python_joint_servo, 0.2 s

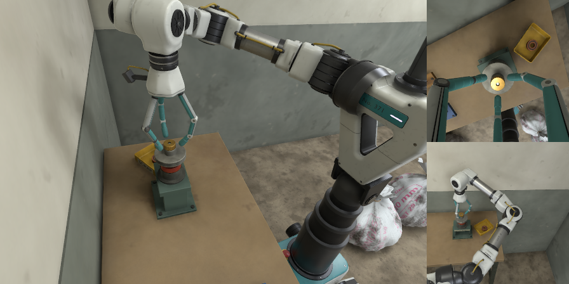R joints 110 50 -87 92 -80 104 14, 538 -217 230, 0 0 -100, -87 -49 0, 49, tips 0 -32 199, 27 13 199, -27 15 199. Torso joints 294. Camera 665 283 648, -35 -69 -63, -91 41 6
arm.servo_j([1.916, 0.865, -1.526, 1.601, -1.394, 1.811, 0.252])
arm.gripper.move(0.049)
arm.move_thumb(0.000, -0.032, 0.199)
arm.move_index(0.027, 0.013, 0.199)
arm.move_middle(-0.027, 0.015, 0.199)
torso.move(0.294)

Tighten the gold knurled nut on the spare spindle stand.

arm.servo_j([2.007, 0.851, -1.540, 1.575, -1.332, 1.866, 0.251])
arm.gripper.move(0.052)
arm.move_index(0.028, 0.016, 0.199)
arm.move_middle(-0.027, 0.016, 0.199)
torso.move(0.295)
